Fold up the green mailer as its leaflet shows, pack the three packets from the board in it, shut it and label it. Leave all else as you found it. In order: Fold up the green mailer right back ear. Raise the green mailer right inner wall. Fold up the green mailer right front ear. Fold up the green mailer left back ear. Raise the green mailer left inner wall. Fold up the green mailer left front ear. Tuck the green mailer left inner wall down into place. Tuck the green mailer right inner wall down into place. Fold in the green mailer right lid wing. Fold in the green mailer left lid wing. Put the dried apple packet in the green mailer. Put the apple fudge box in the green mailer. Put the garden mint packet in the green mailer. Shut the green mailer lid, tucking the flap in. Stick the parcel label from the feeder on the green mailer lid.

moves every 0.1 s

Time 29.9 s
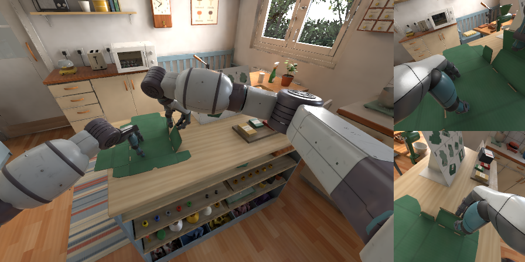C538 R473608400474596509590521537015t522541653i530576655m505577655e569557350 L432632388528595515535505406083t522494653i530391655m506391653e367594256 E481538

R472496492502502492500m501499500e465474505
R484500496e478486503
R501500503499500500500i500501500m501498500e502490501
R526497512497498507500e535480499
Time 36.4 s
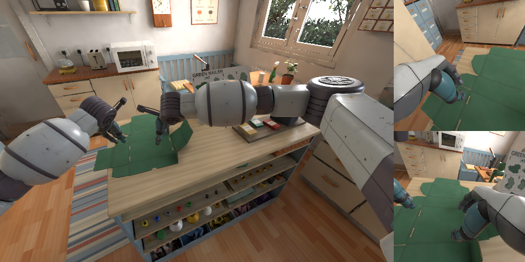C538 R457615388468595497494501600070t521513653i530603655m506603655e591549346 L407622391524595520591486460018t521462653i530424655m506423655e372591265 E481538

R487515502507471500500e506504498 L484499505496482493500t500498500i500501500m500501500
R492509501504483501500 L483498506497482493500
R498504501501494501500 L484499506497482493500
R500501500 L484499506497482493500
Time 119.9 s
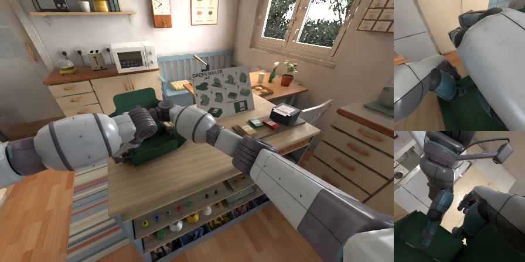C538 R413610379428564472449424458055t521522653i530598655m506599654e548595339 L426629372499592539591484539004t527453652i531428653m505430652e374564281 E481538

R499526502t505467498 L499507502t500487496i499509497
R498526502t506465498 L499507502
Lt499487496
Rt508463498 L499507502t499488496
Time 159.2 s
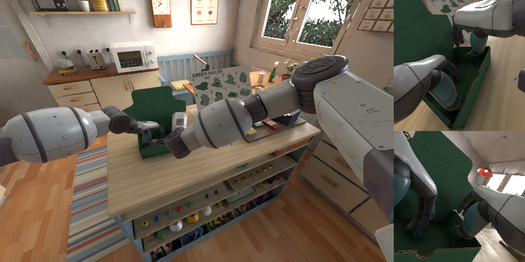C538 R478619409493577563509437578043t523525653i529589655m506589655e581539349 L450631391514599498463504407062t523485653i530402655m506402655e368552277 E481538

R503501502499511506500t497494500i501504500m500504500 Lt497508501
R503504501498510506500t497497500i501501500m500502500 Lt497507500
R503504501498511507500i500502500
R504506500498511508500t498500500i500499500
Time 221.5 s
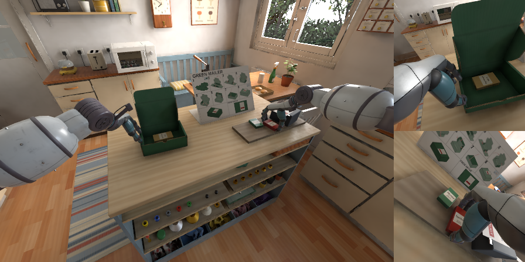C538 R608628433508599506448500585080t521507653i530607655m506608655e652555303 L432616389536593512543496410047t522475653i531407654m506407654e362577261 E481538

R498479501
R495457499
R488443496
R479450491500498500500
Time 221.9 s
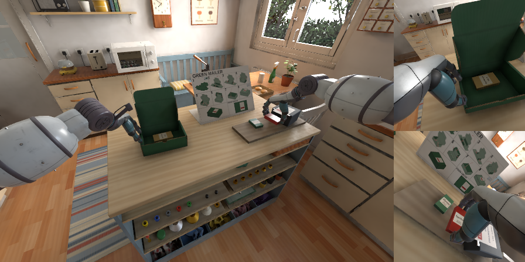C538 R606614432508599506448499585080t521507653i530607655m506608655e653552302 L432616389536593512543496410047t522475653i531407654m506407654e362577261 E481538

R464463486501492500500e503490497
R449478481502486500500e501492500
R440491478502483501500
R438497477502483501500
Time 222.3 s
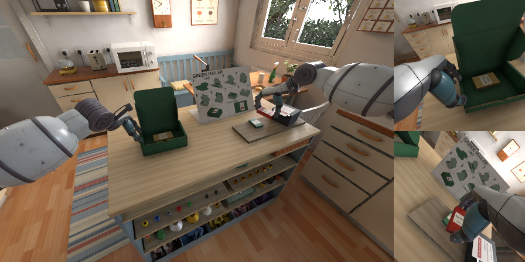C538 R587603425507599510435497576080t521507653i530607655m506608655e654549301 L432616390536593512543496410047t522475653i531407654m506407654e362577261 E481538

R438500476501484501500
R437500476501484501500
R437499477501484502500e491503512
R437499477502484502500e489503514
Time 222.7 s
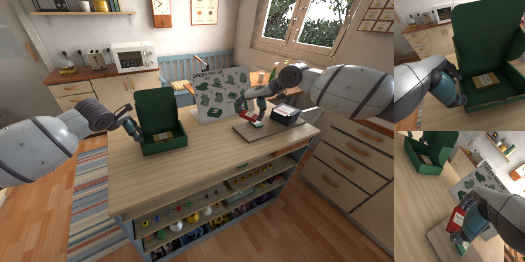C538 R562601414503599514420494559080t521507653i530607655m506608655e652550304 L432616389536593512543496410047t522475653i531407654m506407654e362577261 E481538

R437499477502484501500e487504516
R437500476502483501500e485505518
R438500477501484501500
R438499477501484501500
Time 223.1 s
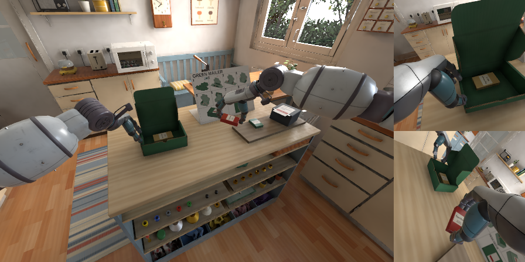C538 R540600405499598518409492542080t521507653i530607655m506608655e646552311 L432616389536593512543496410047t522475653i531407654m506407654e362577261 E481538

R436500479502484501500
R436502481502483501500e473507526
R438503486500483500500
R440504492499483499500
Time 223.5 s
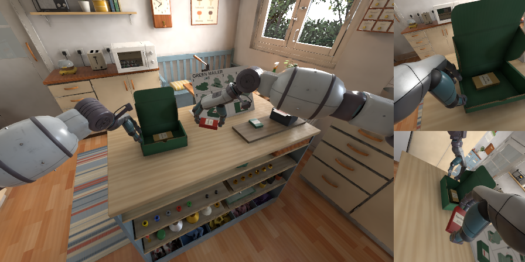C538 R511600395494598520402491516080t521507653i530607655m506608655e635556322 L432616389536593512543496410047t522475653i531407654m506407654e362577261 E481538

R441507497498483498500
R441508500498483497500
R441509502497483497500e444506533
R442509504497483497500e441504531
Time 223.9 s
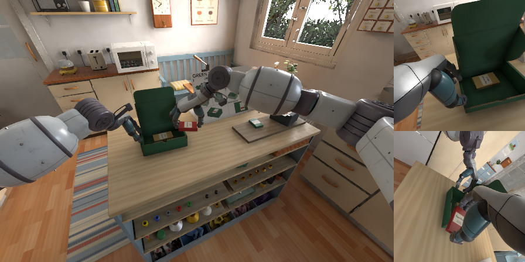C538 R487603393493599515400494492080t521507653i530607655m506608655e614560336 L432616389536593512543496410047t522475653i531407654m506407654e362577261 E481538

R443509505498484496500e439503528
R444511504498484496500e437506524
R452518504499486497500e445507518
R463526503499490498500
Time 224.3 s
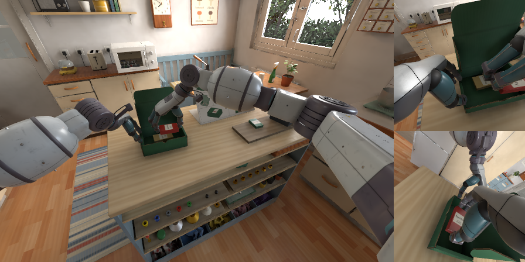C538 R465607394495599511405499470080t521507653i530607655m506608655e589562345 L432616390536593512543496410047t522475653i531408654m506407654e362577261 E481538

R481535503500495499500
R493537502500498500500
R500539502
R500538502e499514497
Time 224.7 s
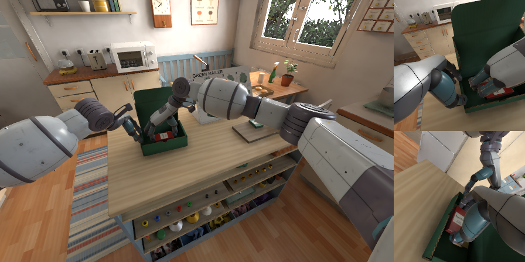C538 R460622394496599510406499465080t521507653i530607655m506608655e582569346 L432616389536593512543496410047t522475653i531407654m506407654e362577261 E481538

R500531502
R500522502
R500512501
Rt502514500
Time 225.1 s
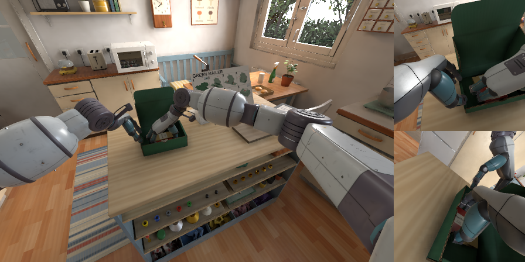C538 R460631394496599510406499466080t521507653i530607655m506608655e582573345 L432616389536593512543496410047t522475653i531407654m506407654e362577261 E481538

R499501502
hold
hold
R499503503
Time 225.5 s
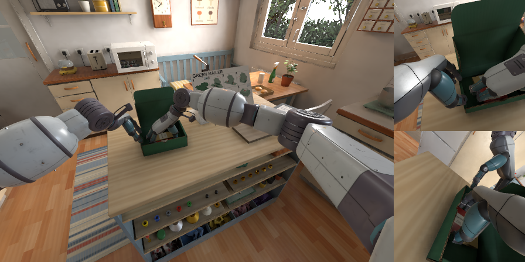C538 R460631394496599510406499466080t522507654i530607655m506608655e582573345 L432616389536593512543496410047t522475653i531407654m506407654e362577261 E481538

R499504504t500511500i500493500m500496500
R499504504t500504500i500498500m500499500
Rt500499500i500501500m500501500
hold
Rt500499500i500501500m500501500
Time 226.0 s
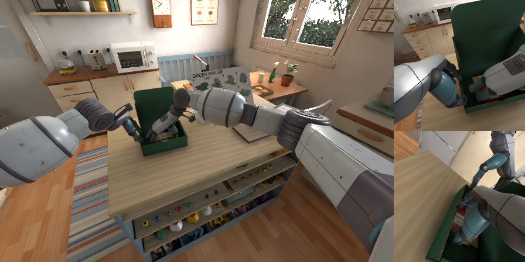C538 R460632395496599510406499466083t523505653i530609655m506609655e581573345 L432616390536593512543496410047t522475653i531407654m506407654e362577261 E481538

Ri500501500m500501500
Rt500497500i500503500m500503500
Rt499493500i500507500m500507500
Rt499495500
Rt499498500
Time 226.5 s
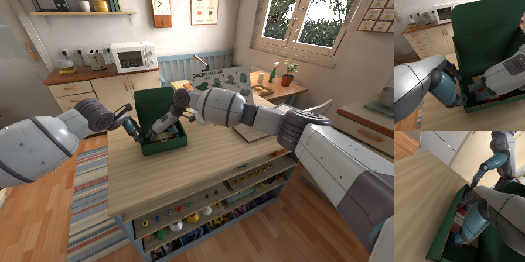C538 R460632395496599510406499466096t522499653i530615655m506615655e581573345 L432616389536593512543496410047t522475653i531407654m506407654e362577261 E481538

hold
hold
R499499501
R499484501
R500467502
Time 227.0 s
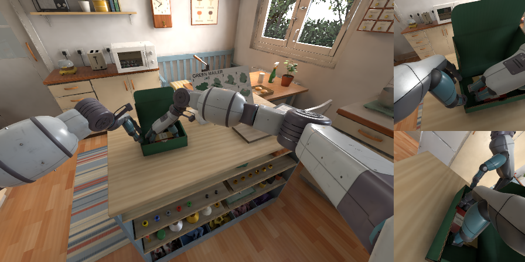C538 R460629395496599510406499466096t522500653i530616655m506616655e582572345 L432616389536593512543496410047t522475653i531407654m506407654e362577261 E481538

R500456502e502478505
R502457501t500498500i500502500m500503500e504477504
R513460501500504500500
R527466500500508501500t500498500i500502500
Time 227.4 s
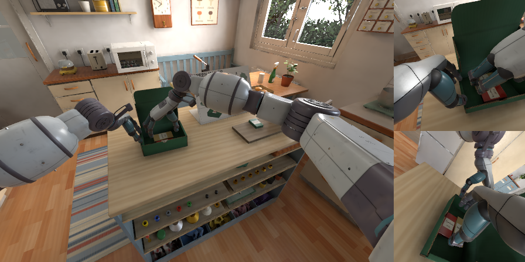C538 R462612395496599511405500467099t521498653i530618655m506618655e585564346 L432616390536593512543496410047t522475653i531408654m506407654e362577261 E481538

R544476499501513503500
R556486499502516504500e566492477
R563492499502518504500e570492471
R563493499501519504500e567492467
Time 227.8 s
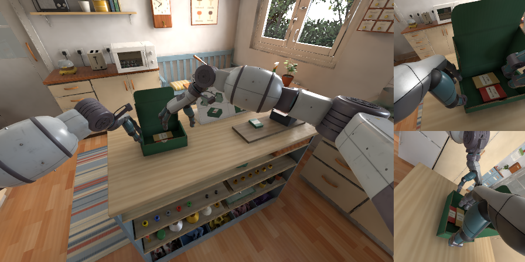C538 R480604394494599514401496485101t521497653i530619655m506619655e609560338 L432616389536593512543496410047t522475653i531407654m506407654e362577261 E481538

R562494500501519504500e562494464
R561495503502519504500e558492462
R560497510502520502500e548489465
R557499515501521500500e539489469
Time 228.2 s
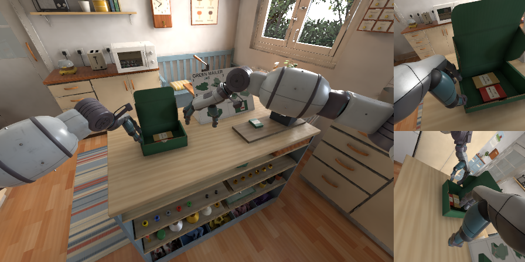C538 R508600395494598520402491516101t521497653i530619655m506619655e633556324 L432616389536593512543496410047t522474653i531407654m506407654e362577261 E481538

R553501522501522498500e529490475
R551504526501522497500e521492481
R549503530501522496500
R549504531500522496500
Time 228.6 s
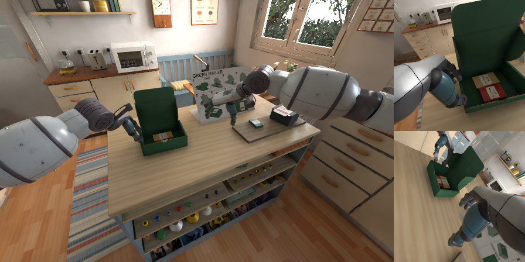C538 R528601403502598521409492542101t521497653i530619655m506619655e643553315 L432616389536593512543496410047t522475653i531407654m506407654e362577261 E481538

R548504532500523496500
R549505533501523496500
R548504533501522495500e504496496
R548504532501522495500e502496498
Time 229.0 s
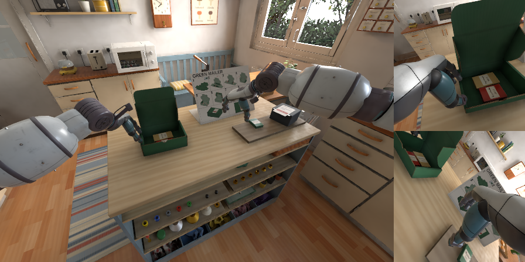C538 R548602415513597519427496568101t521497653i530619655m506619655e645552312 L432616389536593512543496410047t522475653i531407654m506407654e362577261 E481538

R548504532501522495500e500497500
R549505532501523496500
R549505533501523496500
R546505531501521495500
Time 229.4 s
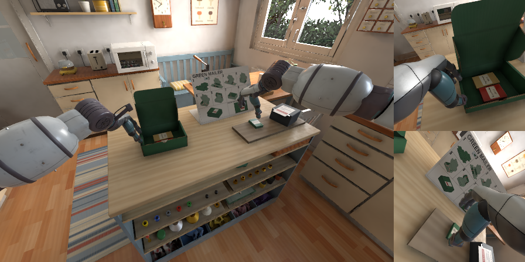C538 R569603428523596514452499588101t521497653i530619655m506619655e645552312 L432616390536593512543496410047t522475653i531407654m506407654e362577261 E481538

R529504521501513496500
hold
hold
R498501502500500499500
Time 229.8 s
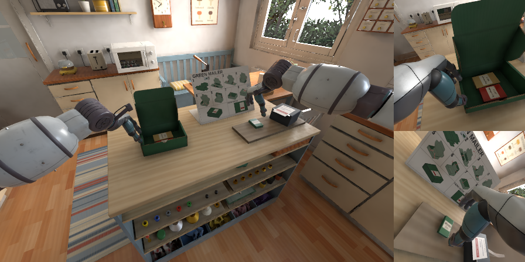C538 R579604434528595511466499594101t521497653i530619655m506619655e644552313 L432616390536593512543496410047t522475653i531408654m506407654e362577261 E481538

hold
R500505503
R504519504
R508535506500501500500e501507498
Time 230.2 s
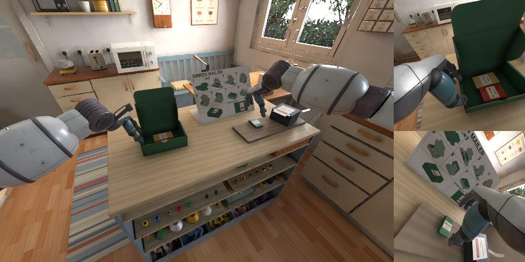C538 R580606435529595511466499594101t521497653i530619655m506619655e644553314 L432616390536593512543496410047t522475653i531407654m506407654e362577261 E481538

R512545507e500508499
R512544507500501500500e500508499
R509535505500501500500
R506527504
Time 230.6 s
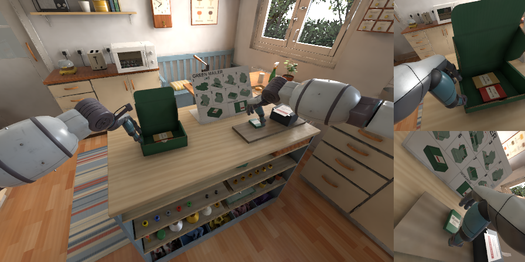C538 R584622436529595510468500595101t521497653i530619655m506619655e643556313 L432616389536593512543496410047t522475653i531407654m506407654e362577261 E481538

R505519504
R505518503
R503513502
hold
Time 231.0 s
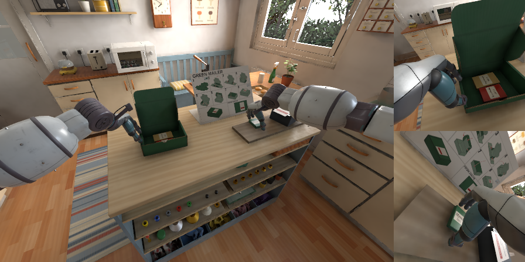C538 R586628437529595510468500595101t521497653i530619655m506619655e643558313 L432616389536593512543496410047t522475653i531407654m506407654e362577261 E481538

hold
Rt500501500i500499500m500499500
Rt500504500i500495500m500495500
Rt500508500i500492500m500492500
Rt500510500i500490500m500490500
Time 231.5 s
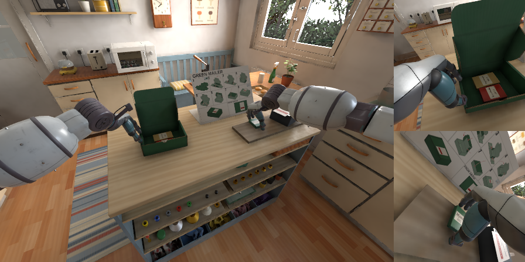C538 R586628437529595510468499595092t522501654i530614655m506614655e643558313 L432616389536593512543496410047t522475653i531407654m506407654e362577261 E481538

Rt500511500i500490500m500489500
Rt500510500i500489500m500489500
Rt500508500i500495500m500495500
Rt500498500i500501500m500499500
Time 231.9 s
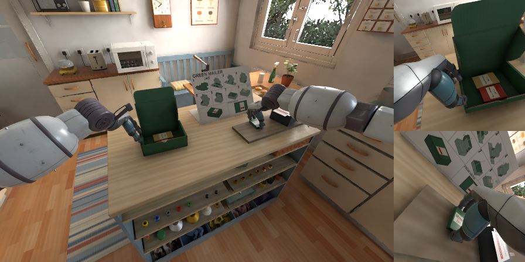C538 R586628437529595510468499595072t522511654i530604655m506604655e643558313 L432616389536593512543496410047t522475653i531407654m506407654e362577261 E481538

Rt500503500i500498500m500499500
Rt500509499i500494499m500497499
R500502502t500514499i500491499m500495499
hold
Rt501515499i500490500m500493499
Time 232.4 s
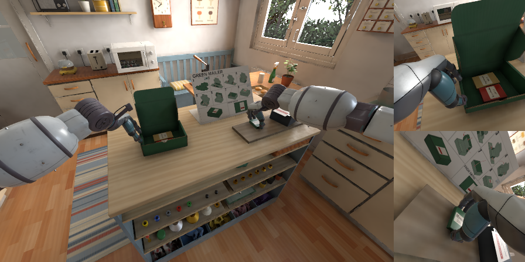C538 R586629437529595510468499595070t521512653i530602654m506603654e643558313 L432616389536593512543496410047t522475653i531407654m506407654e362577261 E481538

Ri500489500
hold
hold
R493480499
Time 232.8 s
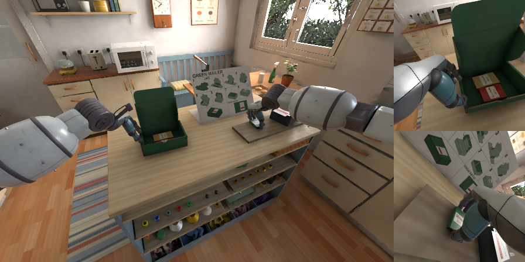C538 R586628437529595510468500595069t522512653i530601655m506602654e643558313 L432616389536593512543496410047t522475653i531407654m506407654e362577261 E481538

R485458496
R477446493
R472453489499498500500e499486503
R461465482499488502500e501488501
